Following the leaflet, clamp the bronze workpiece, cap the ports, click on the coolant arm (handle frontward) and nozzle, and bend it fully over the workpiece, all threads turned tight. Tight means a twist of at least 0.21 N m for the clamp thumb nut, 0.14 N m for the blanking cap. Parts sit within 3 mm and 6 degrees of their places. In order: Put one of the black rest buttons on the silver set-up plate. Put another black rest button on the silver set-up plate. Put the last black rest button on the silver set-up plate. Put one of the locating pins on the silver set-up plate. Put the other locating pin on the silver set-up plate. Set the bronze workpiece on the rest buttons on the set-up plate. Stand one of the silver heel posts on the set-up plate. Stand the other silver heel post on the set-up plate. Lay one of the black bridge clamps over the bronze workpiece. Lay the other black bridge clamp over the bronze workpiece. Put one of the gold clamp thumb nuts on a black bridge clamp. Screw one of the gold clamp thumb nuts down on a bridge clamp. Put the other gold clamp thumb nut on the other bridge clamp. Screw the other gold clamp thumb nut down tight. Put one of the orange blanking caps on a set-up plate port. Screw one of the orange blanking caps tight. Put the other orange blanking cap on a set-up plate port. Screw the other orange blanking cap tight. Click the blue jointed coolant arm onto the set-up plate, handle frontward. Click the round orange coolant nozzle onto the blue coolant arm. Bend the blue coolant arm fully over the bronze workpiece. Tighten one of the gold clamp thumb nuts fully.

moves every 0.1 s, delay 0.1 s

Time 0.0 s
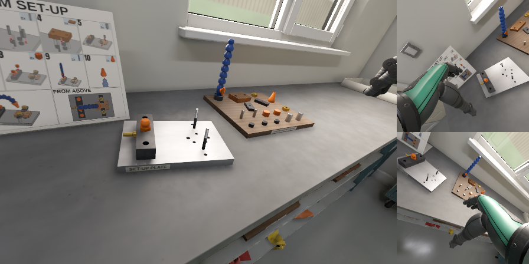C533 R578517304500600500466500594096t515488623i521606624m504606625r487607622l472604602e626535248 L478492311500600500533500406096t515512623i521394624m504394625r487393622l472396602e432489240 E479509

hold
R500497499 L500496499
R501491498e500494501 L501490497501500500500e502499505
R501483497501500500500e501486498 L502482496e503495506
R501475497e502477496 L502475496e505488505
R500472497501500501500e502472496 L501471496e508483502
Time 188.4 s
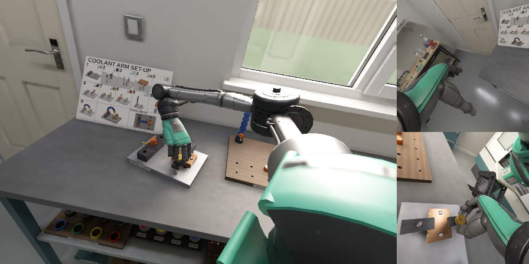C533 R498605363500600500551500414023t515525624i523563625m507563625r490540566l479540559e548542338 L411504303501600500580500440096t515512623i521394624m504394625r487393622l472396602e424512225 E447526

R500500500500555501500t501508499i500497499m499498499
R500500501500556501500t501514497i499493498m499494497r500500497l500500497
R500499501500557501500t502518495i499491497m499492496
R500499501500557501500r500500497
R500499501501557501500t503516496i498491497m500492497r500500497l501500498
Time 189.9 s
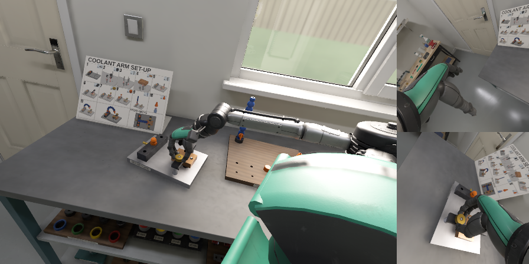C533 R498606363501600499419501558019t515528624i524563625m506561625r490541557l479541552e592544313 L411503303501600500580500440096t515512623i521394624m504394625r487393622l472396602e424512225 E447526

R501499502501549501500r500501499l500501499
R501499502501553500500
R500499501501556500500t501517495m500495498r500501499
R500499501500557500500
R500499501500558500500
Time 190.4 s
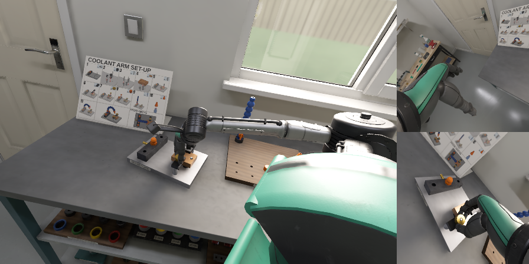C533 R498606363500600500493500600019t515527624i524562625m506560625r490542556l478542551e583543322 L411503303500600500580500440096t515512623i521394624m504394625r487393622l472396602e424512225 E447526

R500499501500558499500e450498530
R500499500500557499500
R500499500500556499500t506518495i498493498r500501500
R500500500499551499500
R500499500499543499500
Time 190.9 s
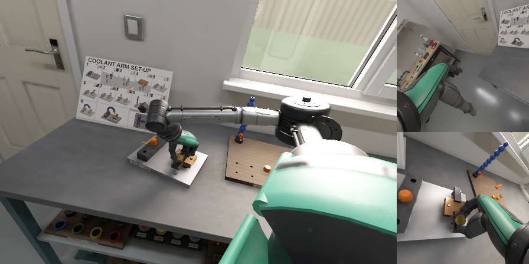C533 R498606364499600501579500561019t512527624i524560625m506560625r490542556l478542551e561544335 L411503303500600500580500440096t515512623i521394624m504394625r487393622l472396602e424512225 E447526

R500499500499529500500e481497505
R500499500499514500500
hold
hold
R500499501499499500500t505513497i499494498m500496498
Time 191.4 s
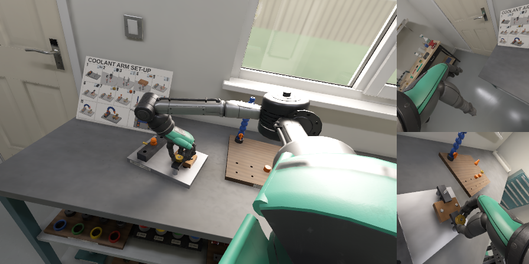C533 R498606363500600501598500522019t513527624i523561625m506561625r490543556l478542551e553543337 L411503303500600500580500440096t515512623i521394624m504394625r487393622l472396602e424512225 E447526

R500499500t501504499i500498499m500499499
R500499500500498500500t500499500i500501500m500501500
R500499500500496500500t500499500i500501500m500501500
R500499500499486500500t500498500i500502500m500502500
R500500500499473500500t500498500i500503500m500503500
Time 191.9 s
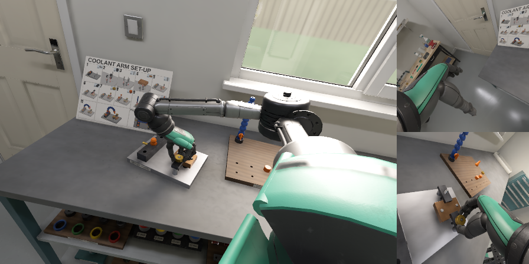C533 R498606363500600501597500525022t512525624i523563625m506562625r490543556l478542551e553543337 L411504303501600500580500440096t515512623i521394624m504394625r487393622l472396602e424512225 E447526

R500500500500459500500t501495500i500507500m500508500r500499502l500499501
R500500500500449500500t502496500m500508500r500497503l500498503
R501499500500444500500t502499500i500505500r500498506l501498506
R501499501500444500500m500502500r500500504l500499504
R500500501500444500500t501502500r500500503l500500502
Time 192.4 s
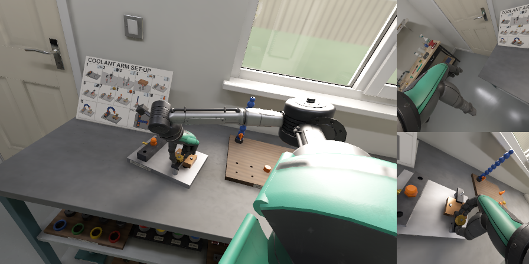C533 R498606363500600500557500582034t514521624i523570625m506571625r490541559l478540554e567544332 L411504303501600500580500439096t515512623i521394624m504394625r487393622l472396602e424512225 E447526

R500500500500443500500r500500502l500500502
R500500499500443500500r500500502e543503467
R501499500500444500500r500500502
R500500500500447501500r500500502l500500502
R500500500499451501500r500500502
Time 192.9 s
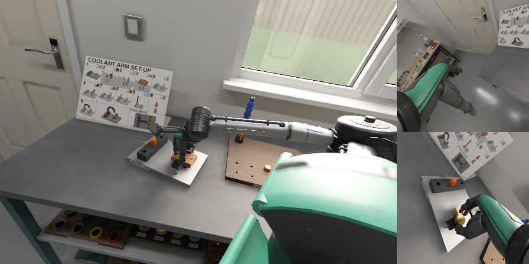C533 R498606363502600500463501593033t515523624i523571625m506571625r490541564l478540558e588544317 L411503303501600500580500440096t515512623i521394624m504394625r487393622l472396602e424512225 E447526

R500500500499454501500
R500499501499455502500r500499501l501499501e503501497
R500499501499456502500
R499499500499455501500
R499499499499453501500
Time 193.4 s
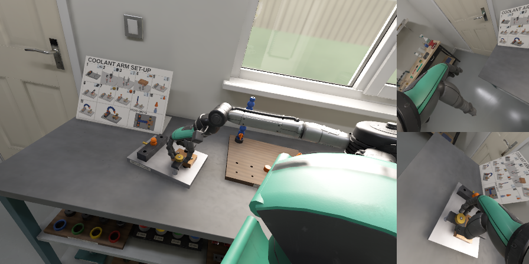C533 R498606363501600500407501536033t515523624i523571625m506571625r490540566l479539560e591544314 L411503303501600500580500439096t515512623i521394624m504394625r487393622l472396602e424512225 E447526

R498499499499449501500
R498499499499445500500
R499500499499443500500
R499500499499443500500
R499499498499444500500
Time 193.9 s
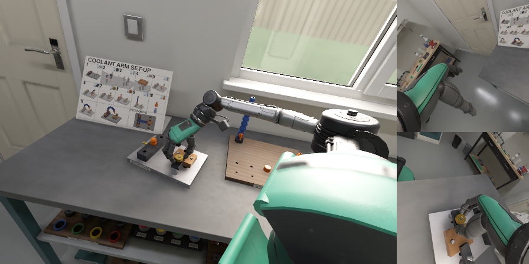C533 R498606363500600501414501449033t515523624i523571625m506571625r490540566l479539560e579544325 L411503303500600500580500440096t515512623i521394624m504394625r487393622l472396602e424512225 E447526

R499499498499444499500e452496524
R500499498499443499500
R500499499500443499500
R501500499500443498500e461496511
R500499500500444498500
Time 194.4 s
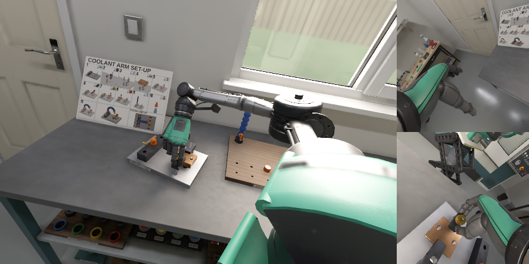C533 R498606363499600500495500400033t515523624i523571625m506571625r490540566l479539560e557543335 L411504303500600500580500440096t515512623i521394624m504394625r487393622l472396602e424512225 E447526

R500498500500450498500
R500499499500459498500
R500499499500473499500
R501500500
hold
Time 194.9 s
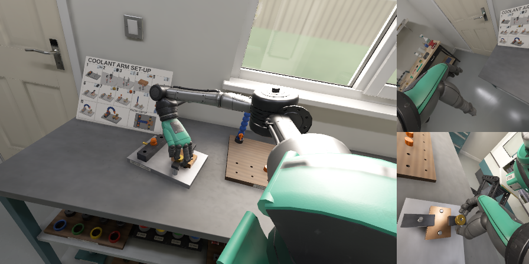C533 R498606363500600500566500425033t515523624i523571625m506571625r490540566l479539560e547542338 L411504303501600500580500440096t515512623i521394624m504394625r487393622l472396602e424512225 E447526

R500500500
hold
hold
Rt500501500i500499500
R500499500500501500500t500505500i500496500m500496500
R500500500500502500500
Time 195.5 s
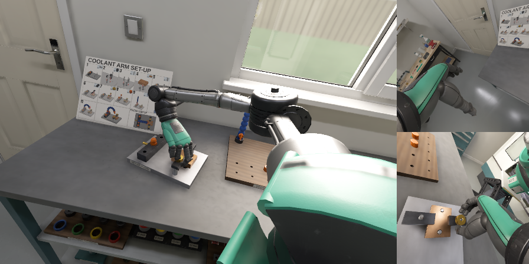C533 R498606363500600500568500427033t515523624i523571625m506571625r490540566l479539560e547542338 L411504303501600500580500440096t515512623i521394624m504394625r487393622l472396602e424512225 E447526

Rt500504500i500496500m500495500
R500500500500502500500t500499500i500495500m500495500
R501499500500504500500
R501499499500514500500i500495500m500495500
R500500499500527500500i500495500m500495500e508498498
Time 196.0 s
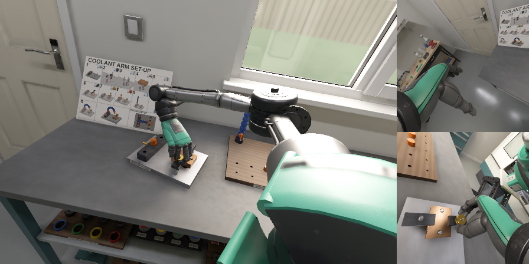C533 R498606363500600500565500424024t515525624i523564625m506564625r490540566l479539560e547542338 L411504303501600500580500440096t515512623i521394624m504394625r487393622l472396602e424512225 E447526

R500500500500541500500t500501500i500499500m500499500
R499500501501550500500t501507499i500498499m500498499r500500499l500500499
R500500501500555500500t501513497i499495498m499496497r500500497l500500497
R500500501500557501500t502518495i499492497m499493496l501500497
R500499501500557501500r500500497
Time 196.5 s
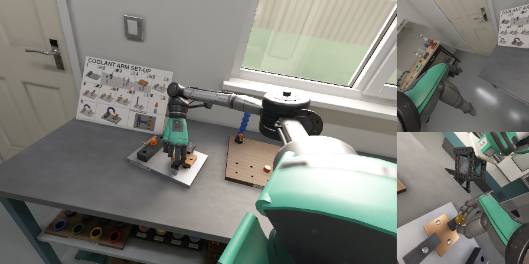C533 R498606363501600500500500400021t514526624i524562625m506562625r490540565l479539559e555543336 L411504303501600500580500440096t515512623i521394624m504394625r487393622l472396602e424512225 E447526

R500499500501557501500t503516496i498491497m500492497r500500497l501501497
R501499501501556501500
R501499501501557501500i498490497r500500497
R501499501501557501500r500500497l500500498e543505470 Le500499500
R501499501501556501500
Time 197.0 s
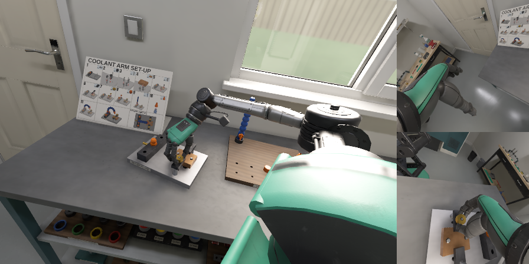C533 R497606363501600500417501445019t514528624i524563625m506562625r490540560l479540555e577544326 L411504303501600500580500439096t515512623i521394624m504394625r487393622l472396602e424512225 E447526

R501499501501553501500r500501498l500500498
R501499501501549501500
R501499501501547501500e518498482
R501499501501545501500r499501499l500501499
R501499501501544500500
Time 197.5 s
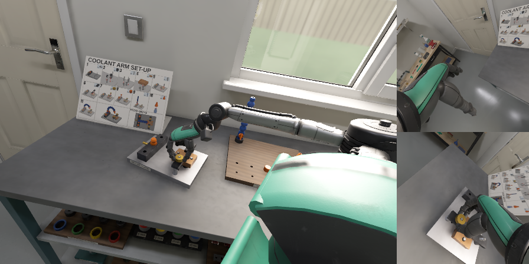C533 R497606363501600499405501531019t515528624i524563625m506562625r491541558l479540552e591544314 L411504303501600500580500440096t515512623i521394624m504394625r487393622l472396602e424512225 E447526

R501499501501545500500
R501499501501546500500t500515496r500501499l500501499
R501499501501549500500
R501499501501553500500
R501499501501556500500
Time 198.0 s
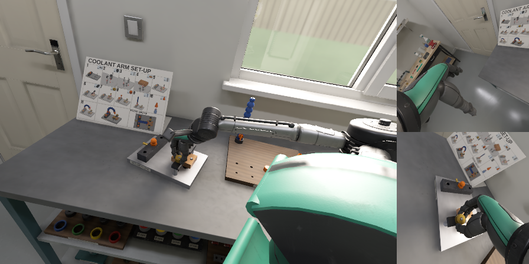C533 R498606363500600499456501590019t515528624i524562625m506561625r490542556l478541551e589544316 L410504303501600500580500440096t515512623i521394624m504394625r487393622l472396602e423512225 E447526

R500499501501557500500
R500499501500557500500
R501499500500557500500t501517495m500495498r500501499
R501499500500557500500e453500523
R500499500500557499500
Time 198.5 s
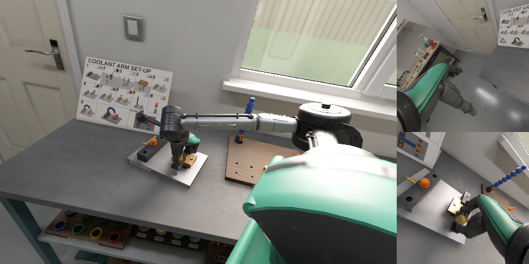C533 R498606364499600500550500587019t514526624i524561625m506560624r490542556l478542551e569544331 L411504303500600500580500440096t515512623i521394624m504394625r487393622l472396602e423512225 E447526

R500499499499551499500
R500499499499543500500t504518495i499493498
R501499499499528500500e484496504
R501499500499514500500
R500499500
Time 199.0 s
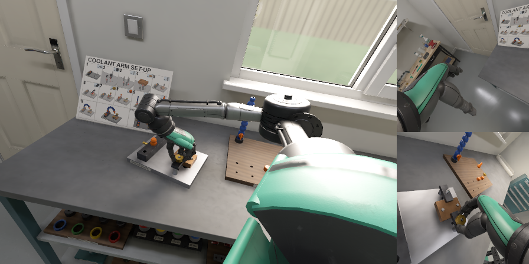C533 R498606363500600501597500526019t512527624i524561625m506561625r490543556l478542551e553544336 L411504303501600500580500439096t515512623i521394624m504394625r487393622l472396602e424512224 E447526

hold
Rt505518495i498492497
Rt504513497i499494498m500496498
R500499500500499500500t501504500i500498500m500499500
R500499500500498500500t500499500i500501500m500501500
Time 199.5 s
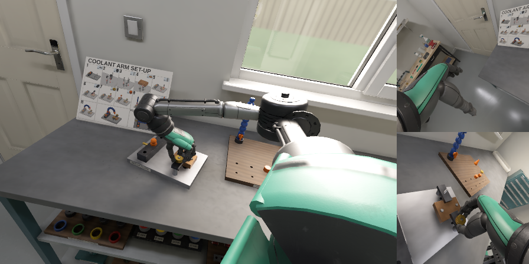C533 R498606363500600500598500522020t513527624i524561625m506561625r490543556l478542551e552544337 L410504303501600500580500440096t515512623i521394624m504394625r487393622l472396602e423512225 E447526

Ri500501500m500501500
R500500500499495501500t500498500i500502500m500502500
R500500500499484501500t500498500i500503500m500503500
R500499500500471500500t500495500i500508500m500508500r500499502l500499501
R500499500500458500500t501497500r500499504l500499504
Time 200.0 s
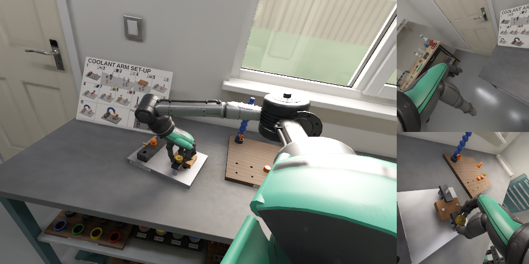C533 R498606363500600500595500532025t513524624i524564626m506564625r490543556l478542551e554544336 L411504303501600500580500440096t515512623i521394624m504394625r487393622l472396602e423512224 E447526

R501500500500449500500t502500500r500498507l500499503
R501500500500445500500l501499505
R501500500501444500500r500499503l500500503
R500499500500443500500r500500502l500500503
R500499500500443500500r500500502l500500502e547503468
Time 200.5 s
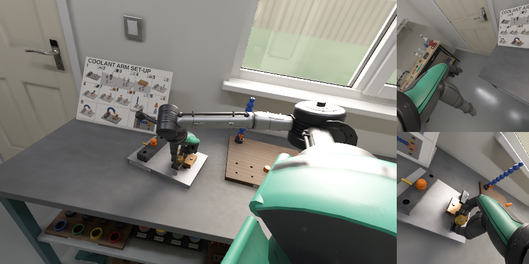C533 R498606364500600500538500593033t514522624i524571626m506571625r490541563l478540556e572544329 L411504303501600500580500439096t515512623i521394624m504394625r487393622l472396602e423512225 E447526

R500500500500443500500
R500501500500444501500r500500502e534505469
R500499500500448501500r500500502l500500501
R500499500499451502500
R501500499499454501500
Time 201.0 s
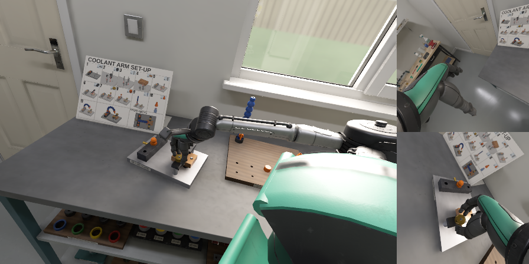C533 R497606363501600500445501583033t515523624i524571626m506571625r490540565l478540558e590545315 L411503303501600500580500439096t515512623i521394624m504394625r487393622l472396602e424512224 E447526

R500499501500456501500l501499501
R499499501499456501500
R499499501499454501500
R499499500499452501500
R499500499499449501500
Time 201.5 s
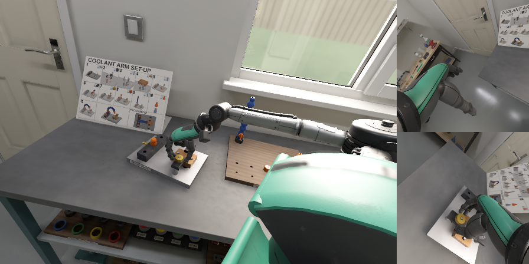C533 R498606363501600501402501519033t515523624i524571626m506571625r490540566l479539560e590544315 L411504303501600500580500440096t515512623i521394624m504394625r487393622l472396602e424512225 E447526

R499500499498446500500
R499499499499444500500
R499499499499443500500
R499499498499443500500
R499499498499443499500e453496523
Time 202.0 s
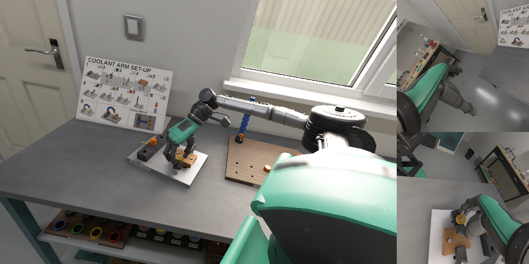C533 R498606363500600501426501432033t515523624i524571626m506571625r490540566l479539560e574544328 L411504303500600500580500440096t515512623i521394624m504394625r487393622l472396602e424512224 E447526

R500500499499443499500
R500499500500443499500
R500500499500443499500
R500499499500444499500e469496507
R501499500500452498500
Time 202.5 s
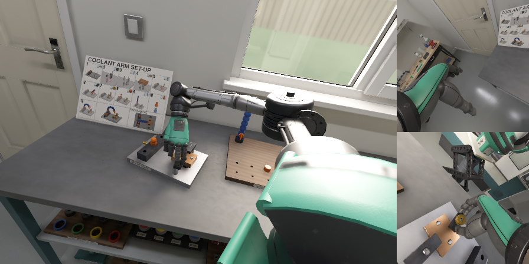C533 R498606363499600500517500401033t515523624i524571626m506571625r490540566l479539560e553543336 L411503303501600500580500440096t515512623i521394624m504394625r487393622l472396602e424512224 E447526

R501499500501462498500
R500500500501476499500
R500500500501488499500
hold
hold
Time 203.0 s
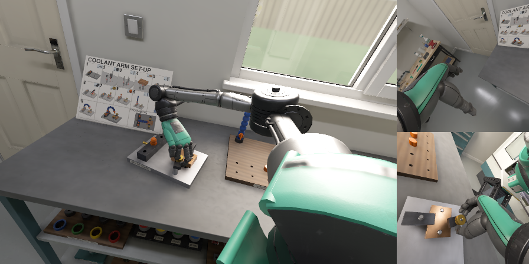C533 R498606363500600500568500426033t515523624i524571626m506571625r490540566l479539560e547541338 L411503303501600500580500440096t515512623i521394624m504394625r487393622l472396602e424512225 E447526

hold
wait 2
Rt500505500i500495500m500496500
R500499500500501500500i500494500m500495500
R500499500500502500500t500505500i500494500
R500500500t501500500i500494500m500495500
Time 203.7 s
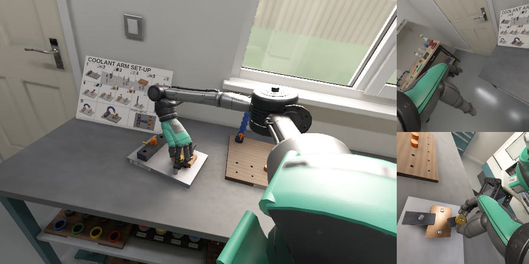C533 R498606363500600500567500426026t515526625i524566626m506567625r490540566l479539560e547541338 L411503303501600500580500439096t515512623i521394624m504394625r487393622l472396602e424512225 E447526

R500500500500502500500i500494500m500495500
R500500500500504500500t500499500i500494500m500495500
R500499500500514500500t500502499i499498499m500500499
R500500500500526500500t501516496i498492497m499494497r500500498l500500499
R499500501500539501500t503529490i497486494m499488494r500500497l500500497e512499498
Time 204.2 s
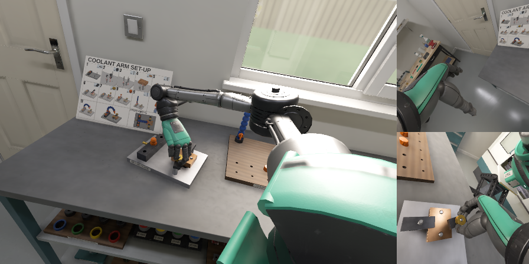C533 R498606363501600500556500417022t515525624i524562626m507564625r490540566l479539560e547542338 L411503303501600500580500440096t515512623i521394624m504394625r487393622l472396602e424512225 E447526

R499500500500549501500t504536485i497481492m499483492l501500497
R499499500500554501500r500500497
R500499500500554501500t504530488i496482493m500485494r500500497l501501497
R500499500500554500500t504532487i495482493m499485493
R500499501501554500500t504525491i496485494m499488495r500500497
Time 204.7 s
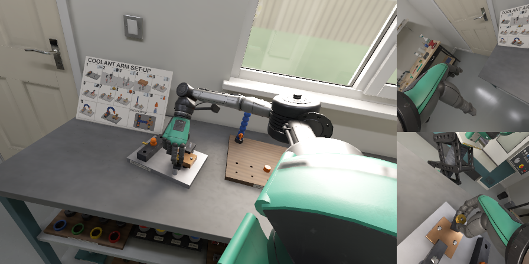C533 R498606363501600500474500403017t514529624i525561625m506562625r490540562l479540555e558543335 L411504303501600500580500440096t515512623i521394624m504394625r487393622l472396602e423512224 E447526

R500499501501554501500t504527490i496484494m499487495r500500497l500500498
R500499501501554501500t503525491i497484494m501488495l500500498
R500500502500555501500t503529489i496483493m500487494r499501497l500500498
R500500502501554501500t504532487i496481492m500485493l500501498e538504471
R501500502501553500500t504534486i496480492
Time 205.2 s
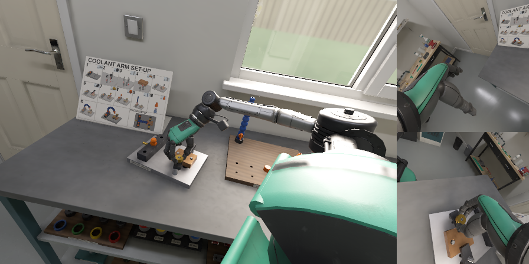C533 R497606363501600499406500466017t515529624i525562625m506562625r490541558l479540552e579544325 L411503303501600500580500440096t515512623i521394624m504394625r487393622l472396602e424512225 E447526

R501500502501551500500r500501499l500501499e525502477
R501499503501548500500l500501499
R501499502502545501500
R501500502501544500500r500502499
R500500502501544500500e501502499
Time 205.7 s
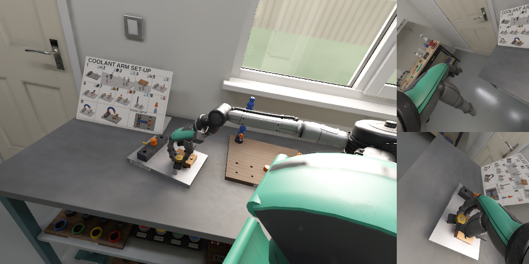C533 R497606363500600500412500547016t515530624i527561625m506561624r490542556l478542551e591543314 L411504303501600500580500440096t515512623i521394624m504394625r487393622l472396602e423512225 E447526

R500500502501546500500
R501499502501549500500
R501499502500552500500
R500499502500547500500
R500499502501538499500
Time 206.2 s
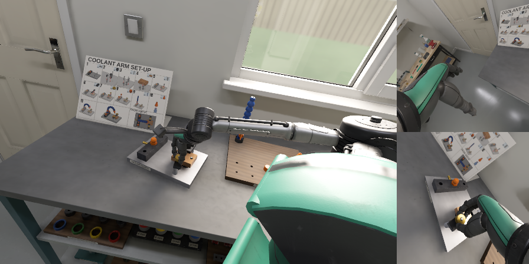C533 R498606363499600499475500597016t515529624i527560625m506561624r490543556l478542551e588543317 L411503303501600500580500439096t515512623i521394624m504394625r487393622l472396602e424511225 E447526

R501499502501523499500
Rt506534485
R501499502500503499500
hold
hold
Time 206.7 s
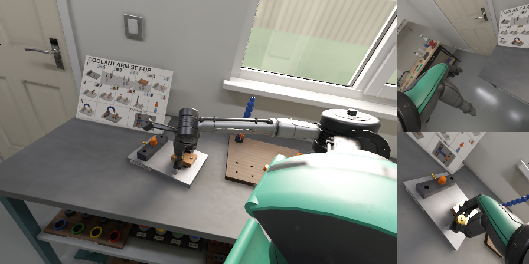C533 R498606363500600500503500600016t513529624i527559625m506561624r490543556l478542551e581544324 L411503303501600500580500440096t515512623i521394624m504394625r487393622l472396602e424511225 E447526

R501499502500510499500t507535485i494481492
R501499502500521499500
R501499502500527499500
R501499501500526500500
R501499501500517499500t509535484
